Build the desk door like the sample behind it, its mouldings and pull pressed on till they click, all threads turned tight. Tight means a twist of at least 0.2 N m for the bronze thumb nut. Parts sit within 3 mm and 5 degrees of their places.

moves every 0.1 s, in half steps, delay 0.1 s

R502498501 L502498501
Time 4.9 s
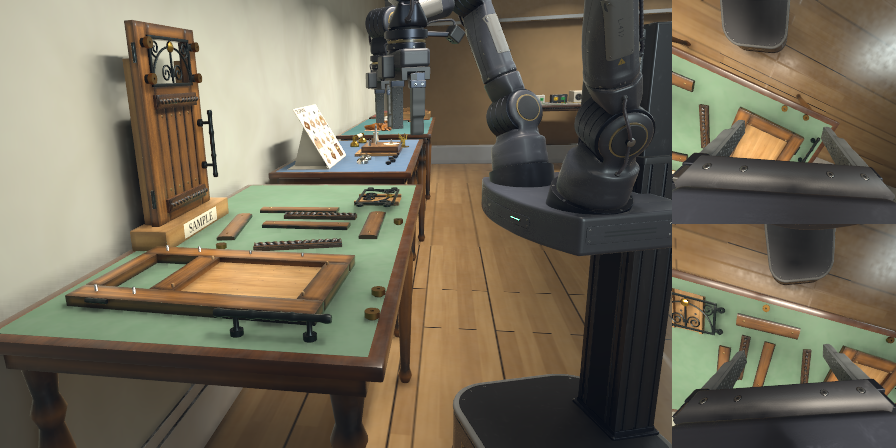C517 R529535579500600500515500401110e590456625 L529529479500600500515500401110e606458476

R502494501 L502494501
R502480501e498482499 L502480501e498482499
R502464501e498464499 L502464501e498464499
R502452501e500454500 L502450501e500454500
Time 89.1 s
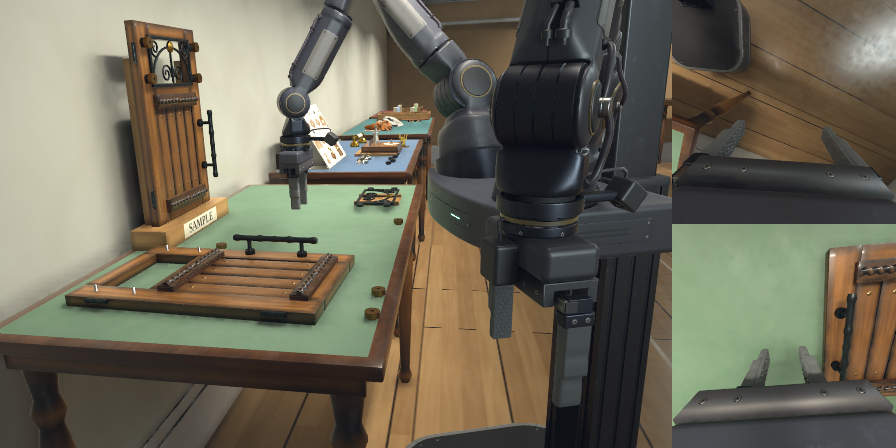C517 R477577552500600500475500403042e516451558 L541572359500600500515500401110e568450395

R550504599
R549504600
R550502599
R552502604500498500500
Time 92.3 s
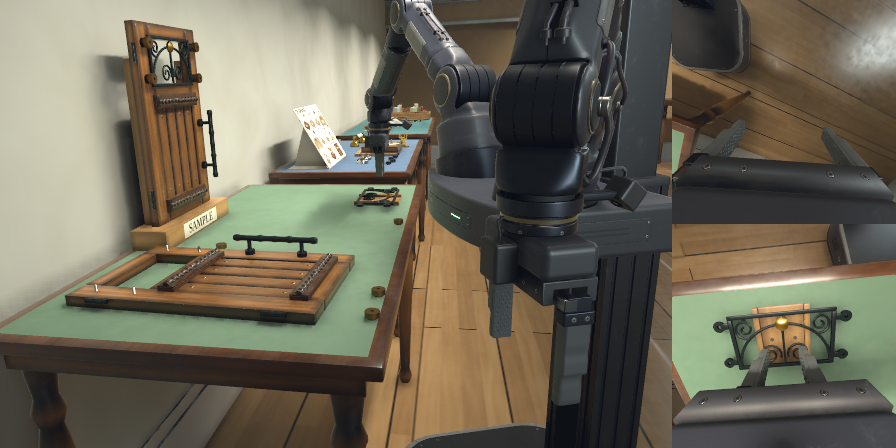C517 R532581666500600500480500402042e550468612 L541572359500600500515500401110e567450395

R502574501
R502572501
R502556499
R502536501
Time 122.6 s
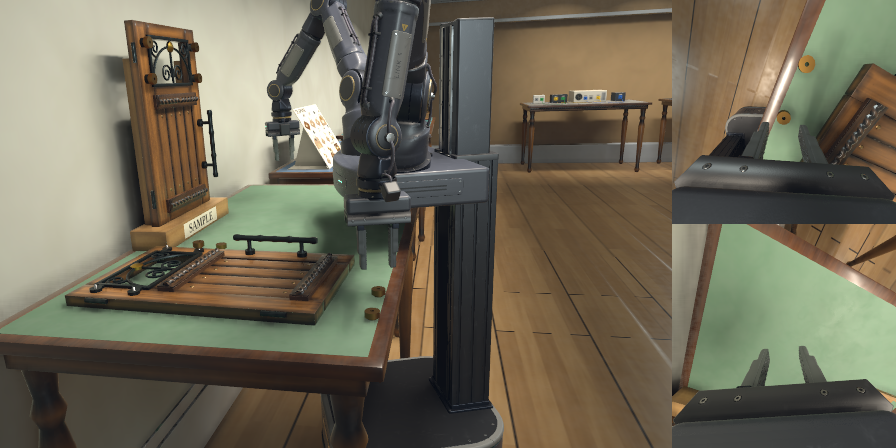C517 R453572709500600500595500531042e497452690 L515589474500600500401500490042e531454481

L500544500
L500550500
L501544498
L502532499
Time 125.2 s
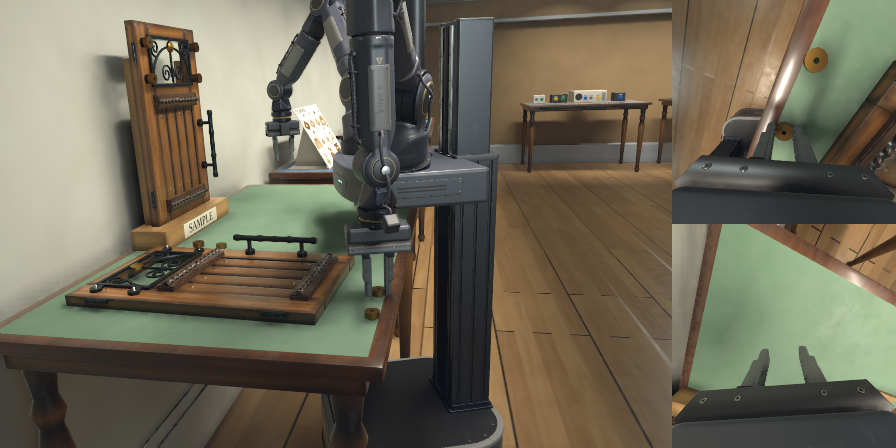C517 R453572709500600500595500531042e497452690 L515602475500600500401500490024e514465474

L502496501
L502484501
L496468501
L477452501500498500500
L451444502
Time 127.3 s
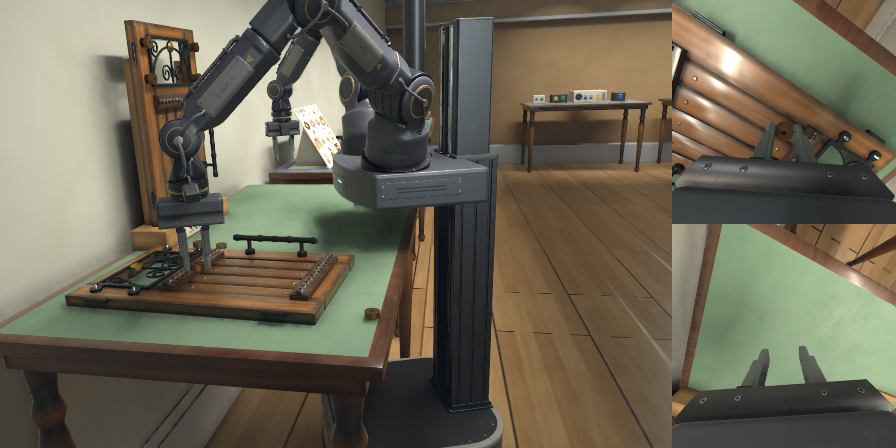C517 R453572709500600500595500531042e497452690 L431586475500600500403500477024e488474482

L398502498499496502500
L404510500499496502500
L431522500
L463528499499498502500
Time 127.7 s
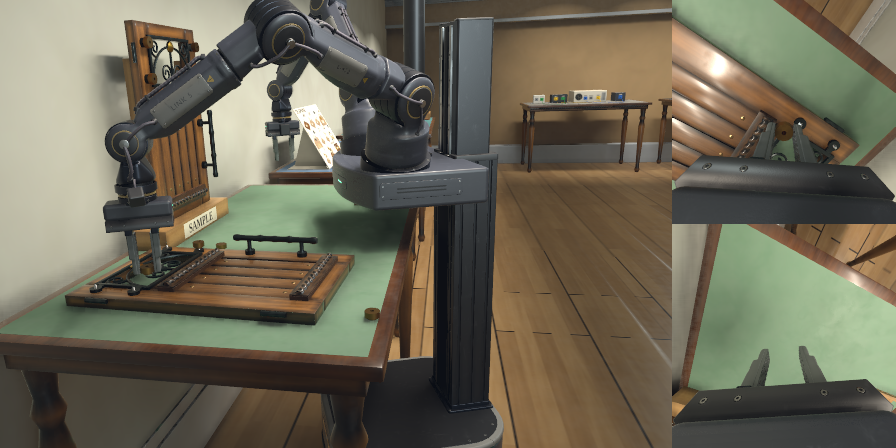C517 R453572709500600500595500531042e497452690 L409588475500600501403500474024e475487486

L486520498
hold
hold
hold
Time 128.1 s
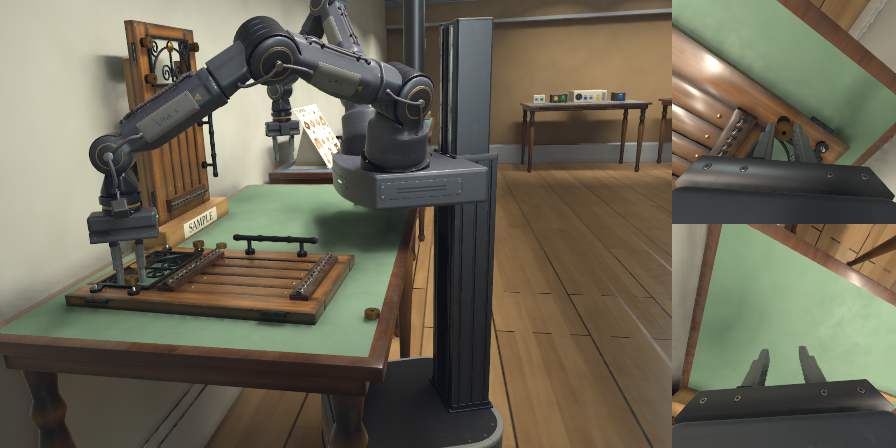C517 R453572709500600500595500531042e497452690 L404592475499600500404499473024e471494488

L502502499
L502506499
L502510499
L502512499498506499500
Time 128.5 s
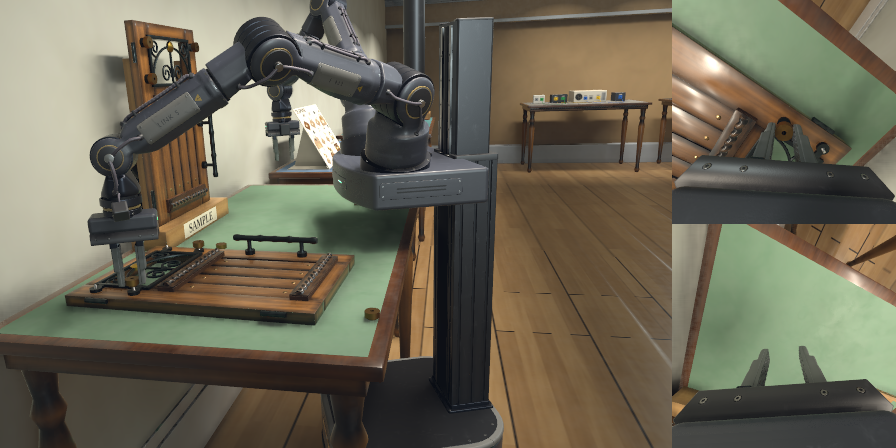C517 R453572709500600500595500531042e497452690 L404593475499600500404499473024e471494488

L501508498498544499500
L500502500500582500500
L501502498502602501500
L501502498502598501500
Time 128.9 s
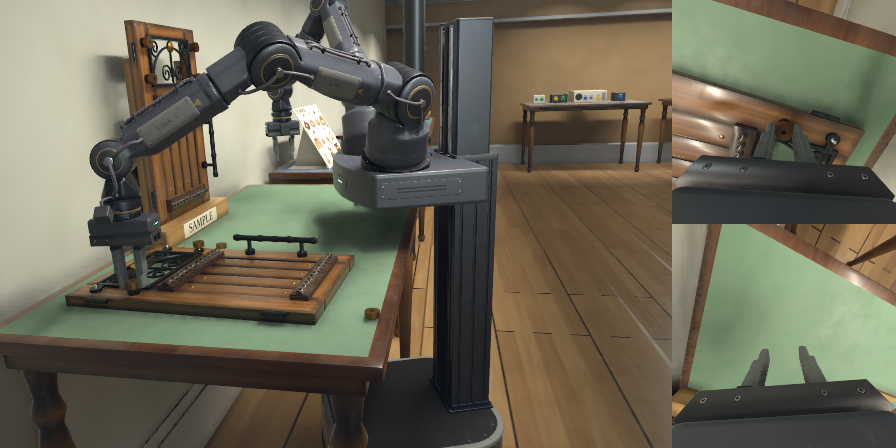C517 R453572709500600500595500531042e497452690 L404594475500600500401500514023e471496487

L501502498500562500500
L500502500499526502500
hold
hold
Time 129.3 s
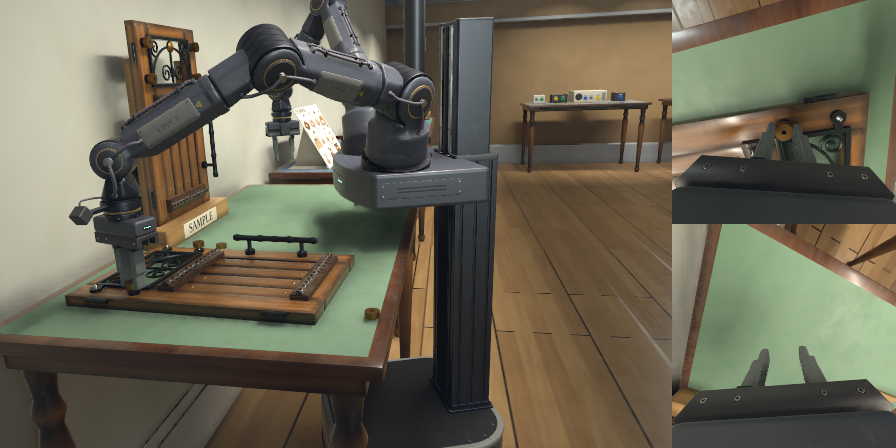C517 R453572709500600500595500531042e497452690 L404594475500600500413500549023e472497485

L498502499500500500519
hold
hold
hold
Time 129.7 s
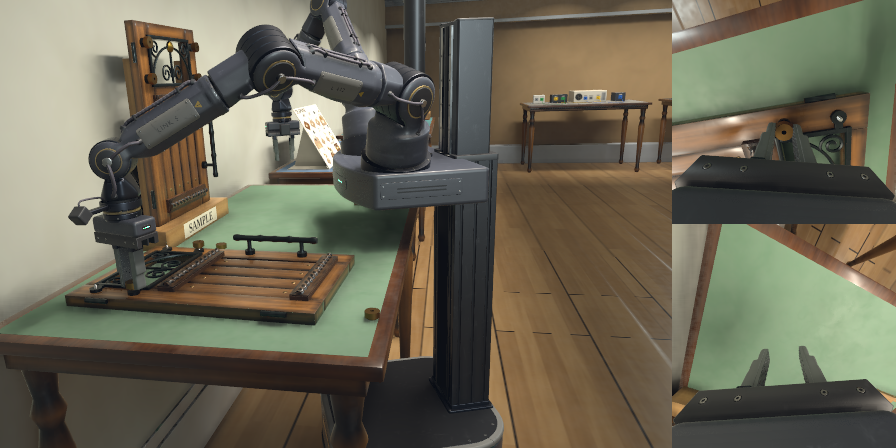C517 R453572709500600500595500531042e497452690 L404594475500600500413500549023e472498485

hold
hold
L504494499
L504480499
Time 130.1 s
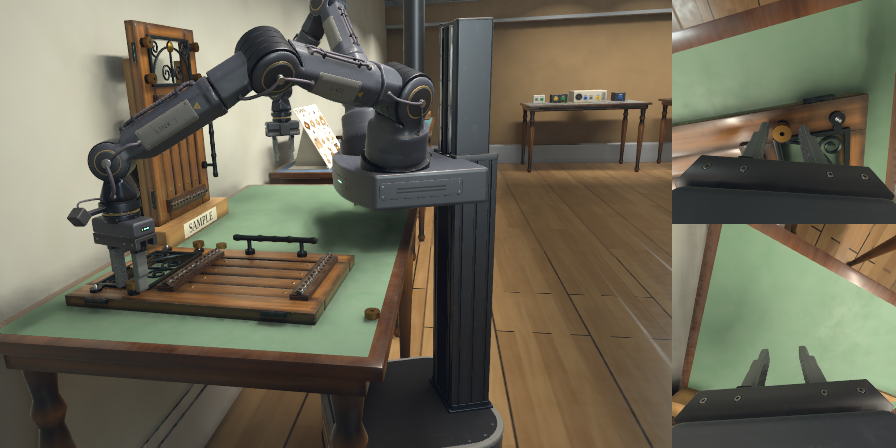C517 R453572709500600500595500531042e497452690 L403594475500600500413500549042e472498485

L509462498500496500500
L529448494500478500500e529454486
L558444486500458500500
L584460479502440501500
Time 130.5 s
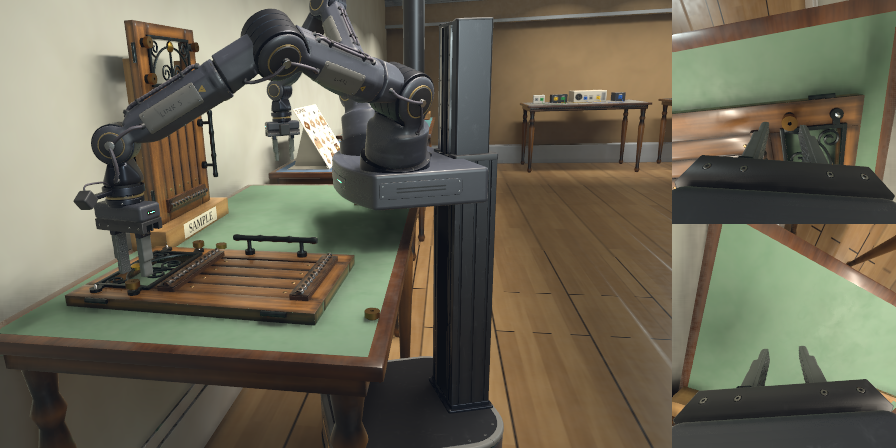C517 R453572709500600500595500531042e497452690 L408586474500600500408500539042e475492484

L604480475500428500500
L610496475500422500500
L612504475500420500500
L610508475500422500500
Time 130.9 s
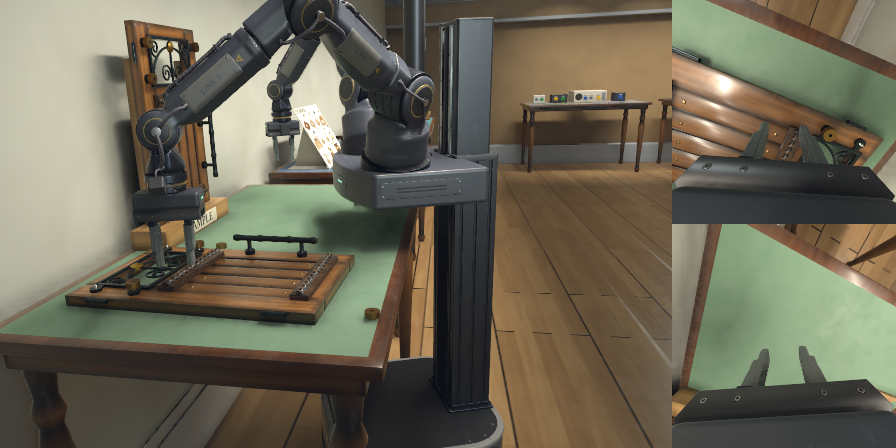C517 R453572709500600500595500531042e497452690 L429583469499600500401499487042e488476480

L610506475500422500500
L610506475502422499500
L612508473502420499500
L610508475500422500500
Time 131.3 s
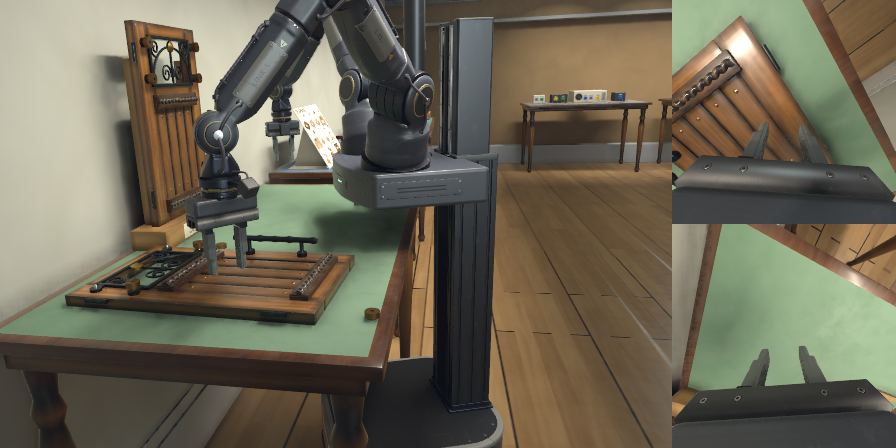C517 R453572709500600500595500531042e497452690 L453584464499600500425500434042e499466480

L610506475500422500500
L610506475501422498500
L610508475501422498500
L610508475500422500500
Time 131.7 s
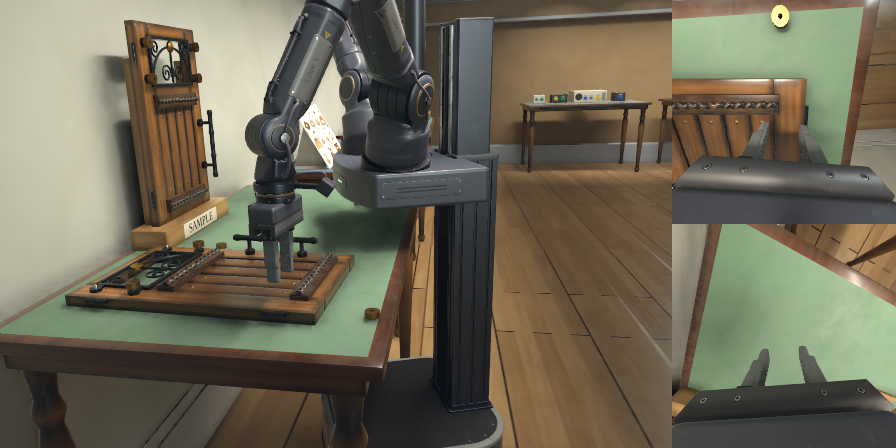C517 R453572709500600500595500531042e497452690 L476586459500600500474500404042e508460481

L610508475500424500500
L610506475500424500500
L606506475500426500500
L585506480500440500500
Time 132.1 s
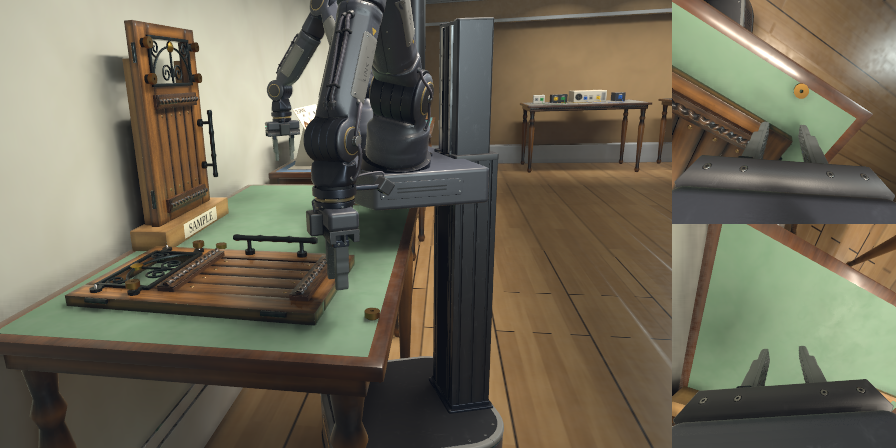C517 R453572709500600500595500531042e497452690 L500588453499600499531500405042e517458480

L562504487501456498500
L536502492501476498500
L511500497500492500500
hold
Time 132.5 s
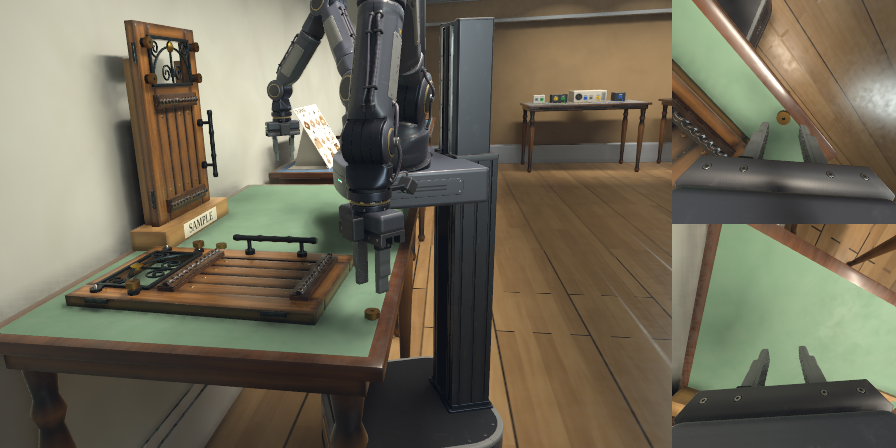C517 R453572709500600500595500531042e497452690 L511589451500600500556500417042e522458478

hold
L499518502500502500500
L499540502
L499550502
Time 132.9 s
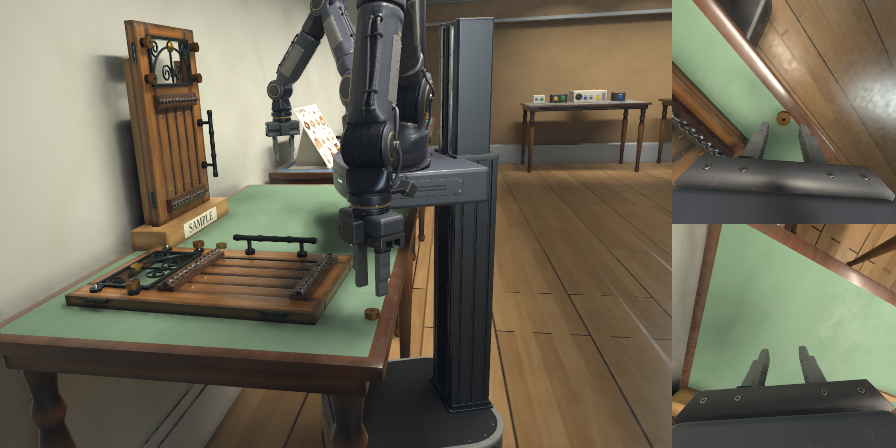C517 R453572709500600500595500531042e497452690 L511591451500600500556500417042e522459477

L502548501
L502538501
L502524501
L502512501
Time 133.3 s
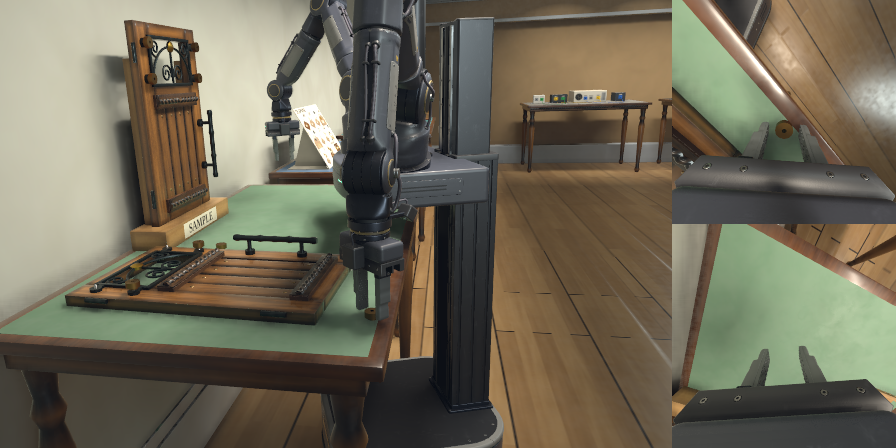C517 R453572709500600500595500531042e497452690 L511601451500600500556500417042e519467472

L502504501
hold
hold
L502498501500502500493
hold
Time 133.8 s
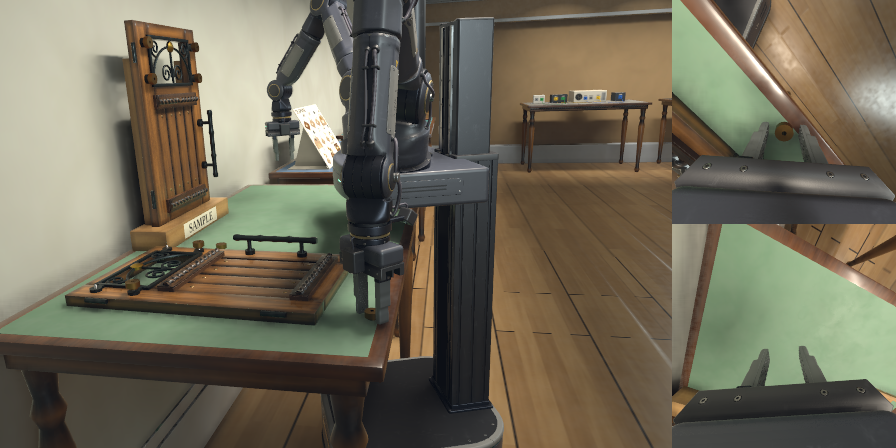C517 R453572709500600500595500531042e497452690 L511602451500600500556500417042e519468471

hold
hold
hold
L500500500500500500493
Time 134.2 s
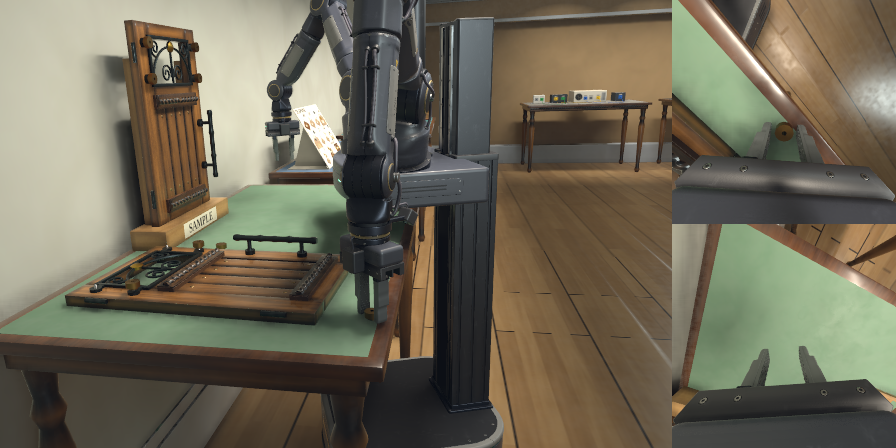C517 R453572709500600500595500531042e497452690 L511602451500600500555500417035e519468471

hold
L502498501500500500493
hold
L502498501500500500493
